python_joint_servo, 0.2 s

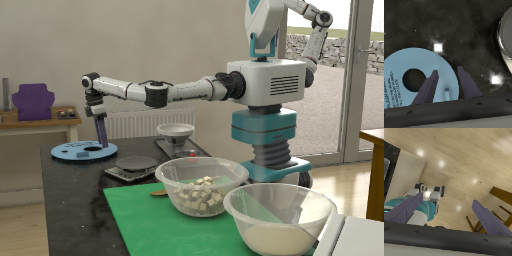R joints -7 143 51 89 149 -114 41, 300 -250 435, 0 0 -100, 0 -100 0, 128. L joints 127 93 -120 71 -87 101 -124, 319 642 69, -3 -14 -99, -97 23 0, 51. Torso joints 388. Base. Camera -1359 1459 590, 77 -59 -24, -60 -80 1
right.servo_j([-0.116, 2.488, 0.882, 1.548, 2.597, -1.992, 0.717])
right.gripper.move(0.128)
left.servo_j([2.213, 1.624, -2.091, 1.245, -1.514, 1.755, -2.162])
left.gripper.move(0.051)
torso.move(0.388)
base.move(0.000, 0.000, 0.000)

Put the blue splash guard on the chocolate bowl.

left.servo_j([2.192, 1.585, -2.106, 1.172, -1.490, 1.733, -2.203])
